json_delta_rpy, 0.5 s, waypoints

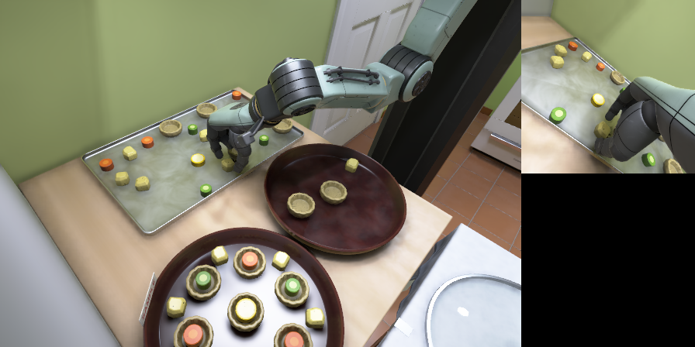R 624 -208 34, 1 -3 -100, 2 -100 3, 23, tips 19 27 149, 20 85 150, 8 53 90, -13 49 80. Base. Camera 969 167 511, -54 -44 -71, -68 73 7

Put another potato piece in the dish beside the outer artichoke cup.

{"arm": {"position": {"x": 0.4, "y": 1.2, "z": -6.7}, "grip": 0.12, "thumb": {"thumb_x": 0.4, "thumb_y": 6.9, "thumb_z": 0.0}, "index": {"index_x": 0.1, "index_y": -6.0, "index_z": 0.0}, "middle": {"middle_x": 0.0, "middle_y": 0.1, "middle_z": 0.2}, "ring": {"ring_x": 0.0, "ring_y": 0.1, "ring_z": -0.6}}}
